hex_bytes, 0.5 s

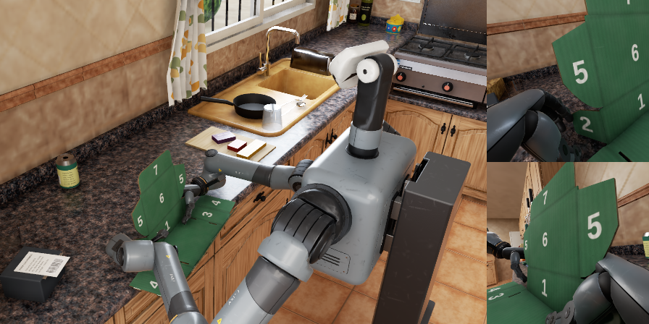R -186 938 1270, -18 52 -84, -89 -44 -8, 56, tips 25 11 124, 27 83 124, 6 83 125, -16 83 121. L -278 934 1078, 11 87 49, 80 21 -56, 35, tips 17 -23 124, 26 -78 126, 6 -71 124, -15 -71 121. Base. Camera 1866, 2 50 87, 100 -4 0

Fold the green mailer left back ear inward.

8037F77FE80080080067C7BB7F77F7800800800800800800800800800AA595694F8C747770EB378008008007FE8507F2800800800800800800801800807
